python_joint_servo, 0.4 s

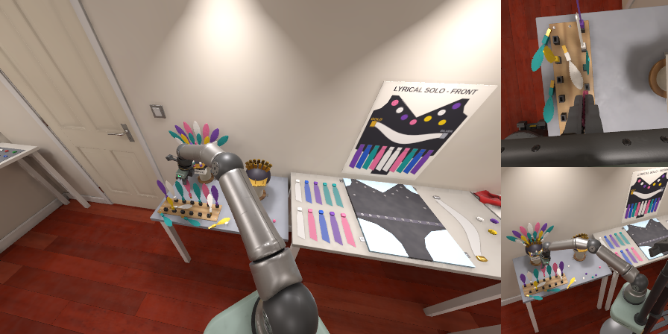R joints 4 65 27 53 -16 54 -40, 766 137 209, 16 21 -96, 81 -59 1, 2. Torso joints 594. Base. Head -27 40. Camera 9 112 876, 68 -35 -64, -45 -89 0
arm.servo_j([0.069, 1.135, 0.471, 0.927, -0.284, 0.947, -0.691])
arm.gripper.move(0.002)
torso.move(0.594)
base.move(0.000, 0.000, 0.000)
head.move(-0.472, 0.697)

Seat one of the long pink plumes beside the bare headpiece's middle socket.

arm.servo_j([0.252, 0.882, 0.559, 1.271, -0.256, 0.879, -0.706])
arm.gripper.move(0.000)
